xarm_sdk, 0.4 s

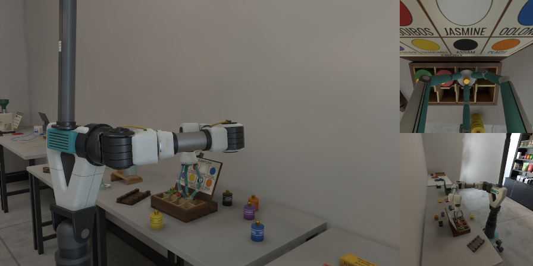R 553 -85 82, -1 0 -100, -66 -75 0, 28, tips 0 -20 199, 18 10 200, -18 11 199. Base. Camera -657 -987 610, 81 56 -16, 57 -82 1
arm.set_servo_cartesian([553.0, -85.0, 81.8, 179.9, 0.4, -41.1])
arm.set_gripper_position(136)
arm.move_thumb(0.0, -20.0, 199.2)
arm.move_index(17.7, 10.1, 199.5)
arm.move_middle(-17.8, 10.8, 199.3)
base.move(0.0, 0.0, 0.0)

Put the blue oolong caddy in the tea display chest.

arm.set_servo_cartesian([548.4, -108.9, 119.4, 180.0, 0.4, -41.1])
arm.set_gripper_position(134)
arm.move_thumb(0.0, -19.5, 199.1)
arm.move_index(17.1, 10.3, 199.5)
arm.move_middle(-18.4, 10.9, 199.2)
base.move(0.1, -0.1, 0.0)
